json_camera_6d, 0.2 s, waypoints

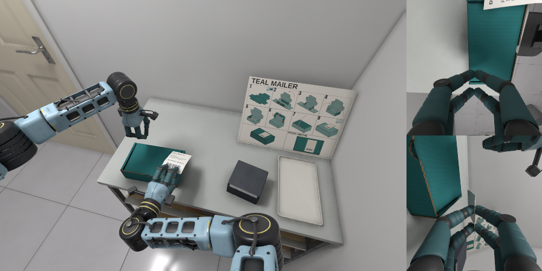R -109 117 689, 28 -61 74, 3 -77 -64, 0, tips 19 -5 130, 19 7 130, -19 6 130, -19 -6 130. L -237 -5 773, 1 63 77, -21 76 -62, 0, tips 19 7 130, 19 -6 130, -19 -7 130, -19 7 131. Base. Camera 1548, -1 -63 -78
{"right": {"position": [-0.109, 0.117, 0.689], "rotation": [-0.959, -0.204, 0.197, 0.031, -0.766, -0.642], "gripper": 0.000, "thumb": [0.019, -0.005, 0.130], "index": [0.019, 0.007, 0.130], "middle": [-0.019, 0.006, 0.130], "ring": [-0.019, -0.006, 0.130]}, "left": {"position": [-0.237, -0.005, 0.773], "rotation": [0.978, 0.154, -0.142, -0.210, 0.759, -0.616], "gripper": 0.000, "thumb": [0.019, 0.007, 0.130], "index": [0.019, -0.006, 0.130], "middle": [-0.019, -0.007, 0.130], "ring": [-0.019, 0.007, 0.131]}, "base": [0.000, 0.000, 0.000]}

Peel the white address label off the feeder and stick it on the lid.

{"right": {"position": [-0.171, 0.102, 0.707], "rotation": [-0.973, -0.167, 0.162, 0.029, -0.779, -0.626], "gripper": 0.000, "thumb": [0.019, 0.004, 0.126], "index": [0.019, -0.008, 0.123], "middle": [-0.019, -0.008, 0.123], "ring": [-0.019, 0.008, 0.123]}, "left": {"position": [-0.237, -0.005, 0.773], "rotation": [0.978, 0.154, -0.142, -0.210, 0.759, -0.616], "gripper": 0.000, "thumb": [0.019, 0.004, 0.129], "index": [0.019, -0.003, 0.129], "middle": [-0.019, -0.003, 0.129], "ring": [-0.019, 0.003, 0.129]}, "base": [0.000, 0.000, 0.000]}
